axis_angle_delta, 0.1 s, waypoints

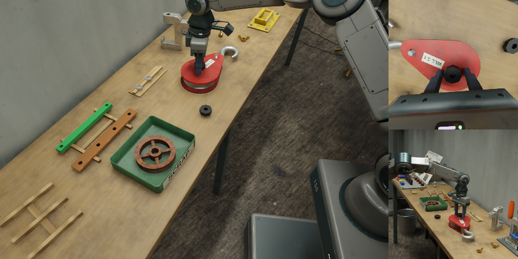R 529 -440 72, -1 -1 -100, 2 100 -1, 50. Camera 465 313 639, 7 -63 -77, -99 -12 1

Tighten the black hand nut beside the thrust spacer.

position: -0.1 0.0 -0.1; rotation: 0.00 0.02 1.00 41.5
